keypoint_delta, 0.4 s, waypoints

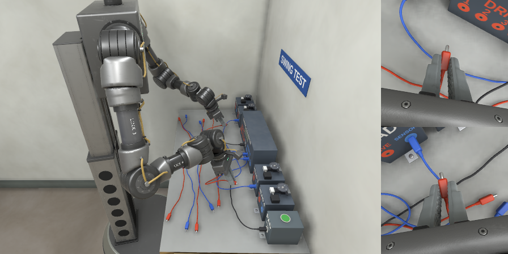R 146 727 688, 40 91 -15, -34 0 -94, 11. L 159 727 1112, 48 87 12, 22 1 -97, 11. Base. Camera 1590, -2 56 83, 100 3 0

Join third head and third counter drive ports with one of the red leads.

R519519534496501520515501538 L517521459497500481511500460 B500500500
